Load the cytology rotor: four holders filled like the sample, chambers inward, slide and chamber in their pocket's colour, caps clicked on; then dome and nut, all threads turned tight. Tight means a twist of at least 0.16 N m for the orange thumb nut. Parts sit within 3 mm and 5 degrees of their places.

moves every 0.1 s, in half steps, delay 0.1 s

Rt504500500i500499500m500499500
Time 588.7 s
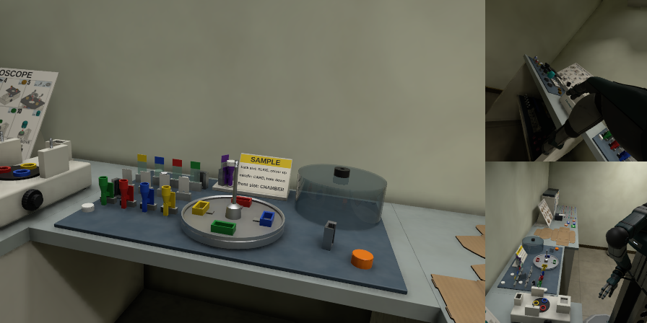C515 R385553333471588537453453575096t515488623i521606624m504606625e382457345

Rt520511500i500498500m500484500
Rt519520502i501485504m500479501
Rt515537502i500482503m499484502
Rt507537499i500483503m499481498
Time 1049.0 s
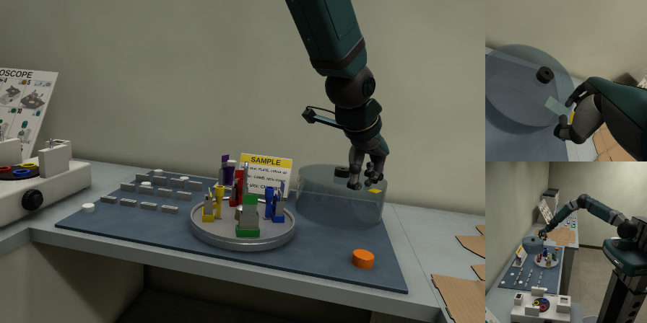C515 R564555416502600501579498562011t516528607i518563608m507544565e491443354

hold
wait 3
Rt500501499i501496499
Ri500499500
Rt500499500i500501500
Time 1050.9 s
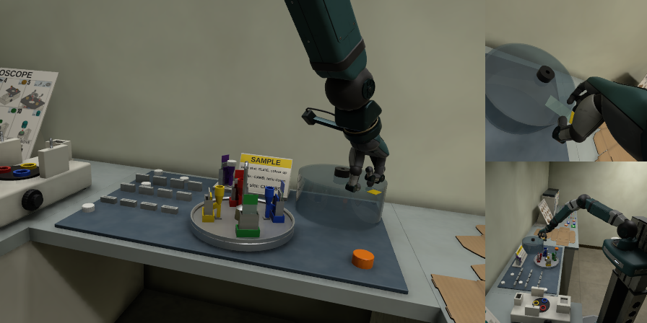C515 R564555416502600501579498562017t517525606i517571606m507543570e491444355

hold
hold
R499492498
R498484497
R495472494
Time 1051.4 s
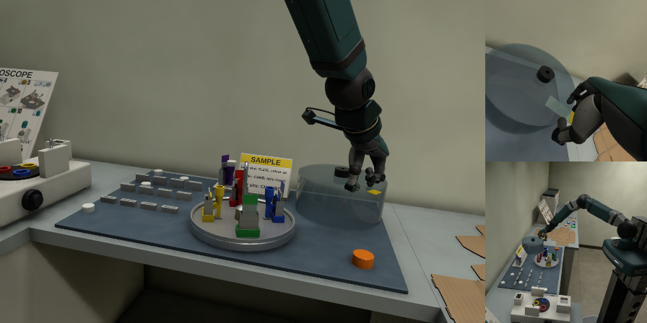C515 R563555416502600501579498562021t517522606i517572607m507543574e491443354

R491464491
R480456482500502503500
R471454474
R466454470498500501500
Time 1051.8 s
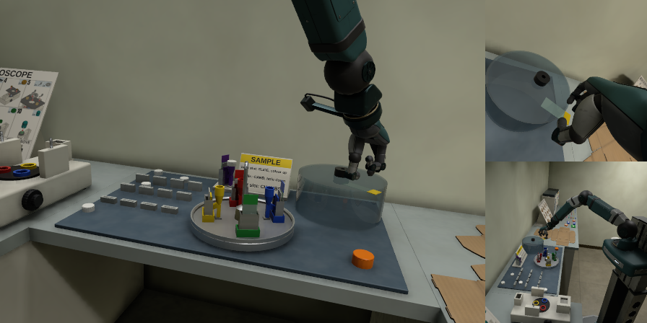C515 R561548414501600501579498561021t517522606i517572607m507544574e489435353

R467460472498500501500
R480476482
hold
hold
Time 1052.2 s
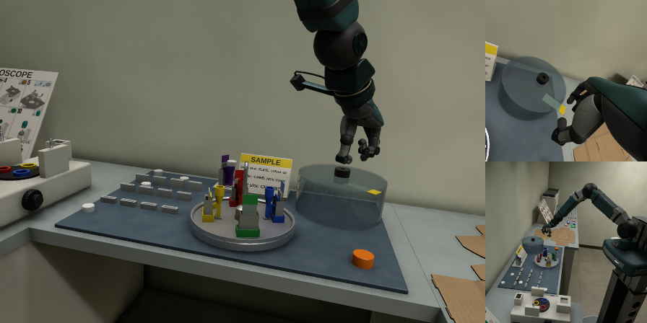C515 R555540408501600501579499561021t517522606i517572607m507544574e486424350

hold
Rt500500501
Rt501499503i499503506
Rt502490514i498514515
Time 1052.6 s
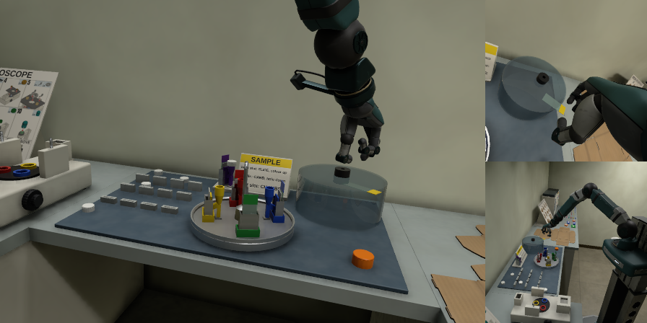C515 R555540408500600500579500561021t517522606i517572607m507544574e486424350

Rt500478518i498528516
Rt498472514i499530509
Rt500476505i501518502
Rt499487499
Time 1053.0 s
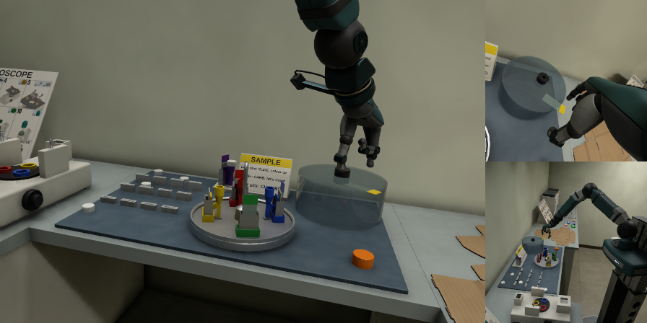C515 R555540408500600500579500561054t517502624i514599625m507544574e486424350

Rt499494498i501501500
Rt498497499
R502500499501502502500t498508501i499495502
R505500496508514504500t499516501i499489501
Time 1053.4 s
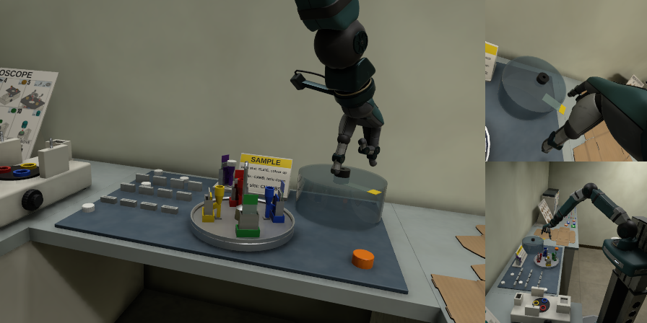C515 R555540408500600500579500561071t516489623i516606624m507544574e486424350

R509500491517528510500i500489501
R513500488525540514500t500511500i500487500
R513500488531548515500t500511500i500488500
R512502486532550517500t500514500i500487500
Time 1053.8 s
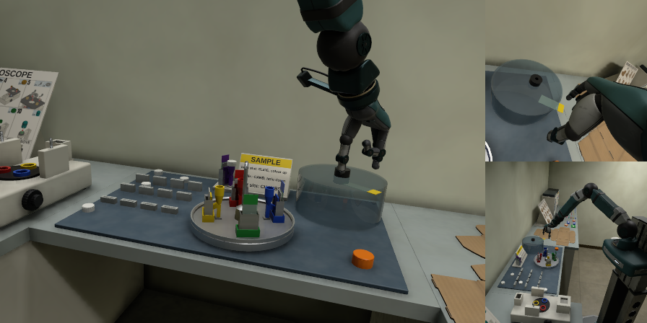C515 R557540407495599512589499545049t515505624i515593625m507544574e487424348

R509504486534550517500t500513500i500488500
R508506487534550517500t500511500i500488500
R506508488534548517500t500509500i500488500
R505510489536548519500t500508500i500488500
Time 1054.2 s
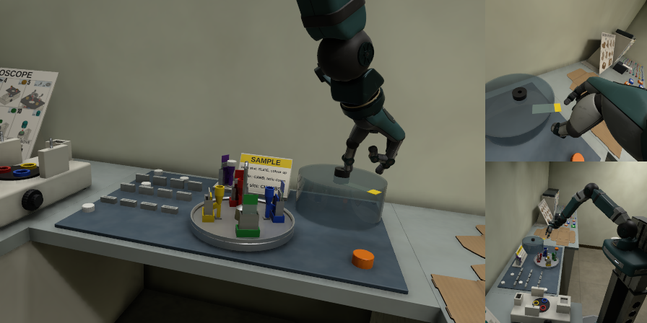C515 R559540406492592539599504510027t515519625i515577625m507544574e488425347

R505512489537548518500t500509500i500489500
R503514490537546518500t501508498i501491498m500500499
R501514492538546519500t500503500i500496500m500500501
R500514493540546521500t501508498i501491498m499500500
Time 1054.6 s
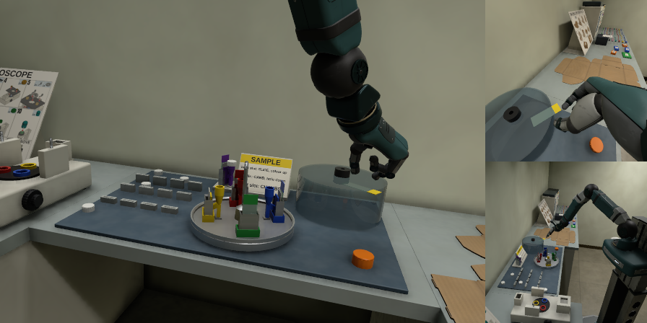C515 R560542405497579561597517482012t515527625i515565625m507544574e489426346

R498514494540546521500t502519494i503481494m500500497
R496514495540544521500t500504499i500496499m499500500
R496514495540542521500t499495502i499508502m500500501
R496514495540542521500
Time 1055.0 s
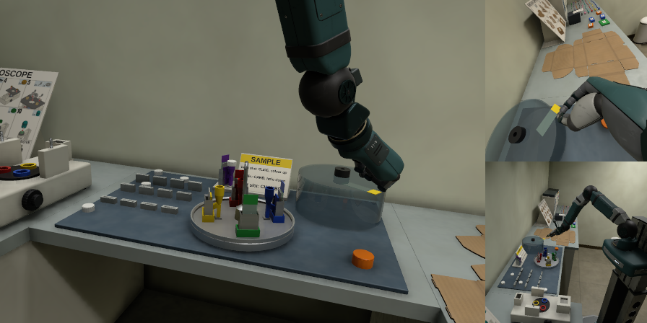C515 R560544404513556582580542458000t516540621i517552622m506544572e490429347

R498514497541542522500
R496516498542542521500
R494516499544540523500
R496514501542540524500
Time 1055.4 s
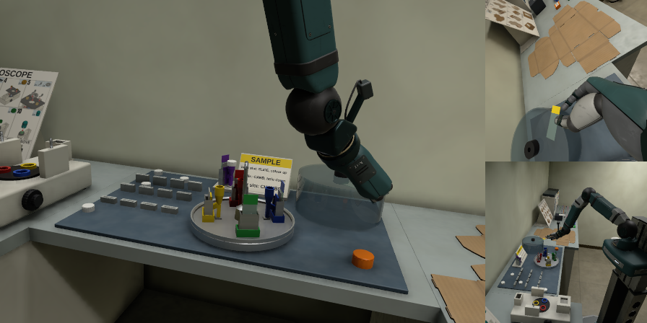C515 R560546404530537588561564453006t515532625i516562625m506544574e491433349

R496514501542540524500
R496514501542538524500
R495514504543538526500
R495516504543536526500
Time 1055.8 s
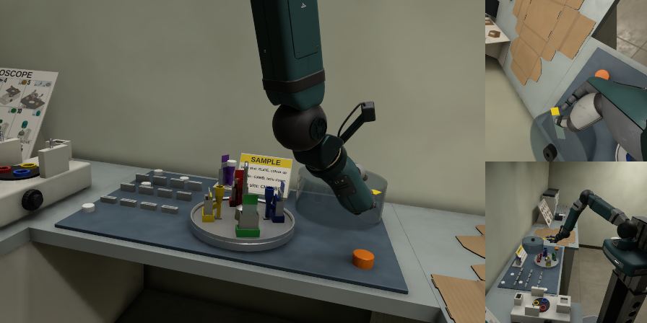C515 R560549404554514583531588465007t515531625i516562625m506544574e491436351

R495518504539532524500
R497520502527524517500
R498520501517514510500
R498512501508506504500
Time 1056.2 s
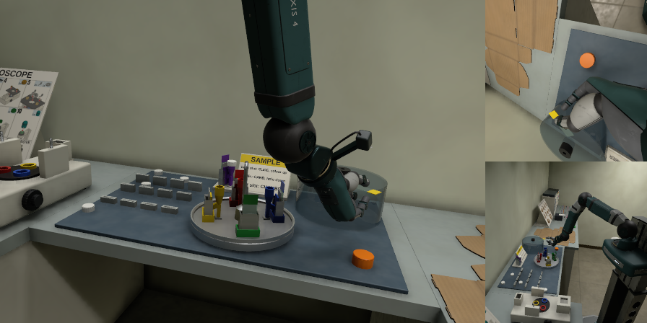C515 R559552404570503571510598485007t515531625i516562625m506544574e491441354

hold
R500500500
hold
hold
hold
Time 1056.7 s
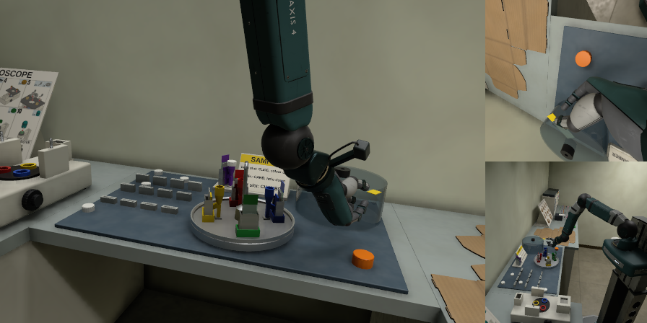C515 R559554404572502569508599489007t515531625i516562625m506544574e491442354

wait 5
R507500507
R515500514
R520500520
R521500522
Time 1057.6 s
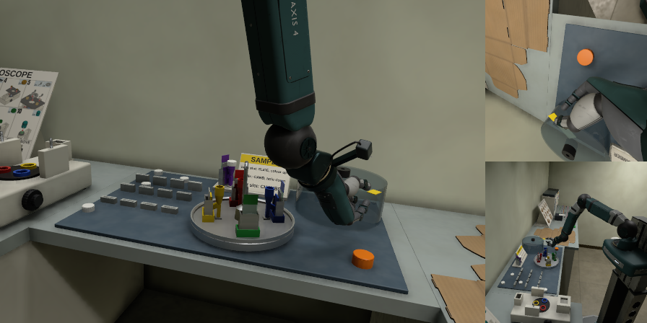C515 R561554406572502569508599489007t515531625i516562625m506544574e491443354

R520500520
R518500519
R512500513500500500500
hold
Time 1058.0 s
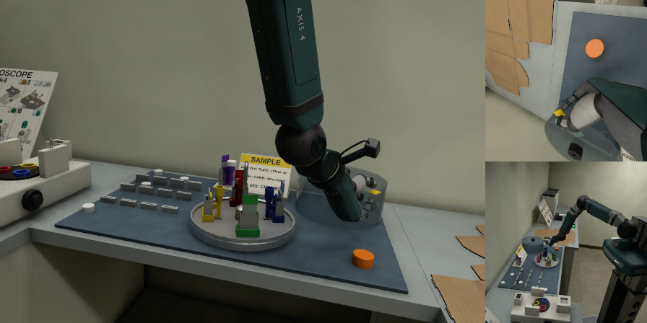C515 R565554410572502569508599489007t515531625i516562625m506544574e492446355

hold
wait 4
Rt500506500i500496501
hold
Rt500506500i500495500
